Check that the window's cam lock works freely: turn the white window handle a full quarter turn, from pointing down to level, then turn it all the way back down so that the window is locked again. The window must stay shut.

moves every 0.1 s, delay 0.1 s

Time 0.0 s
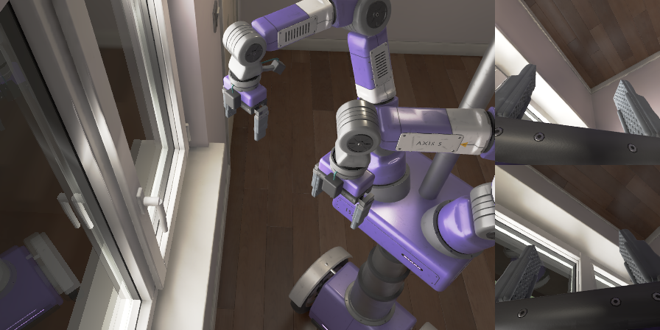C550 R501698445500600500565500424094e568643479 L546695382500600500565500424094e621643377

hold
R499502499499501501500
R497505497499502504495
R494512494497503509500
R491519490495505514495
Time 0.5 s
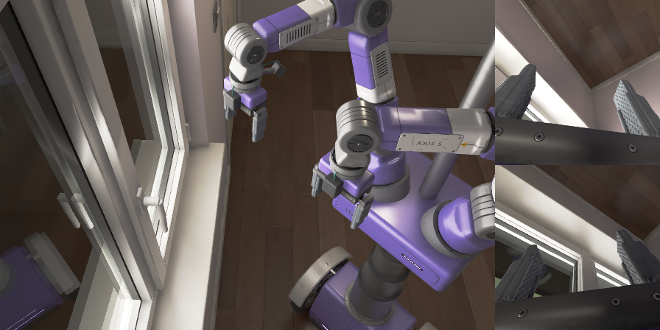C550 R500700444496600499563502423089e568643479 L546695382500600500565500424094e621643377

R487524486494507516500
R485527483494507517494
R484529481494507518500
R484529479494507518493
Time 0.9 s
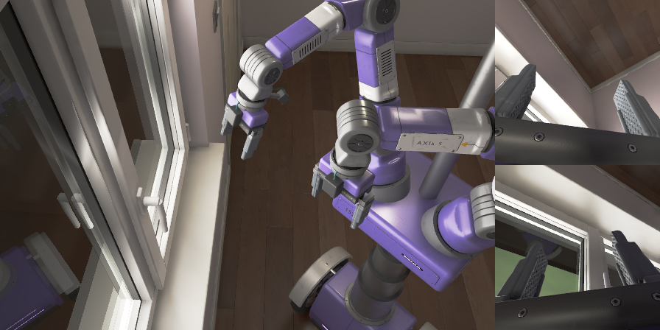C550 R494710438472596493554510417078e573642482 L546695382500600500565500424094e621643377

R484527478494507518500
R484525477494507518493
R484523477494507517500
R485521477494506516500
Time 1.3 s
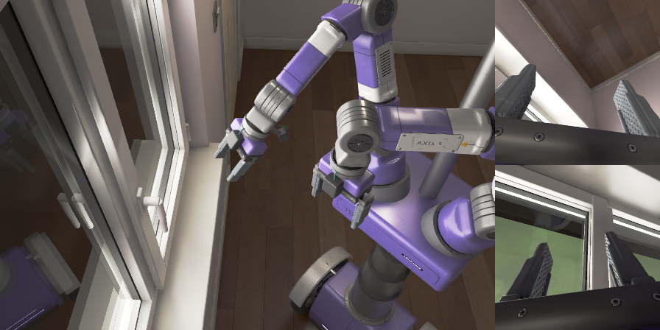C550 R487722429447584490542516410064e571642480 L547695382500600500565500424094e621643377

R486519477494506515494
R485517476494506516500
R483515475494506517495
R481513473493506517500
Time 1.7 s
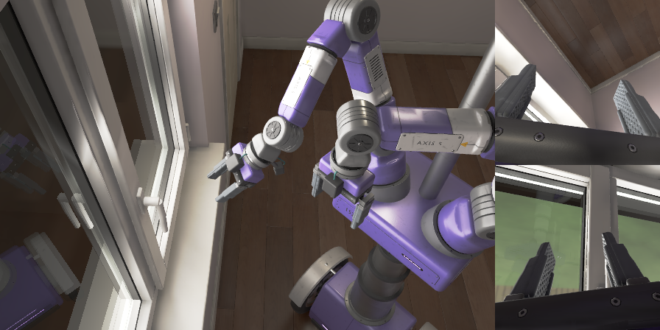C550 R481730420429569490530517406053e561644474 L547695382500600500565500424094e621643377

R479511471493507518496
R477509471493507518500
R475507472493507518500
R472504475493507518500
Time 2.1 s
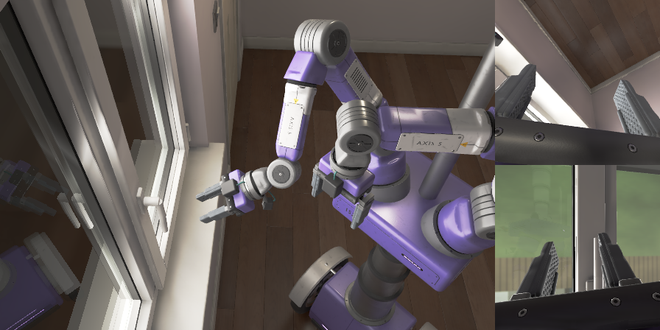C550 R471735408413548493516515402049e544651463 L546695382500600500565500424094e621643377

R470502477493507518500
R469500483494507518500
R470498488494507518500
R472497493494507518500
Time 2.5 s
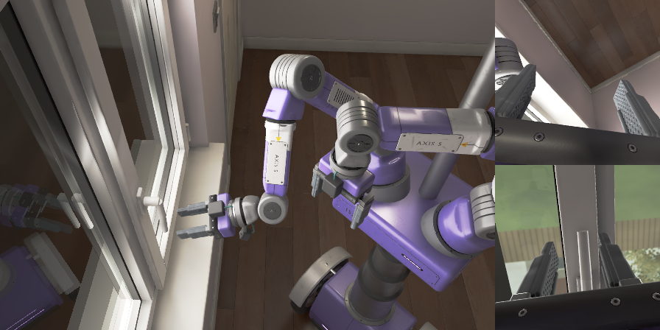C550 R458736400403524499503509400049e530664449 L546695382500600500565500424094e621643377

R475496497494507517500
R480497499495505513500
R485498500497503508500
R490499501499502504500
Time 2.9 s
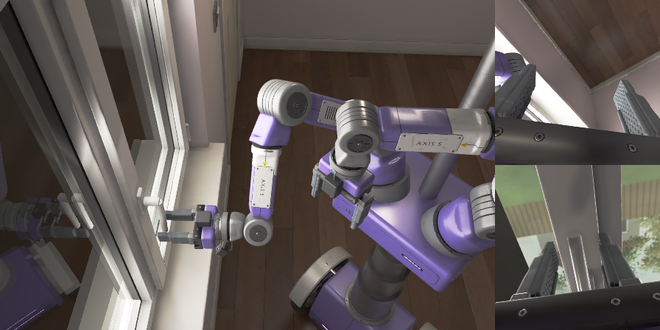C550 R448734398400502507493501400049e523675441 L546695382500600500565500424094e621643377

R494499501
hold
R499500500
hold
